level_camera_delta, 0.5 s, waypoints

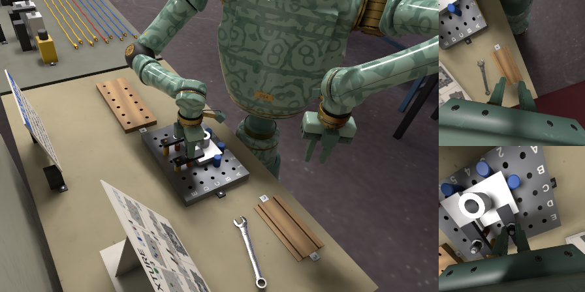R -18 728 722, 1 100 0, 36 0 -93, 16. L 297 570 577, 1 100 0, 100 -1 -8, 27. Base. Camera 1681, 7 69 72, 99 -10 0

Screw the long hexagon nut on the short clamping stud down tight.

R500501500500510500512 L500500500
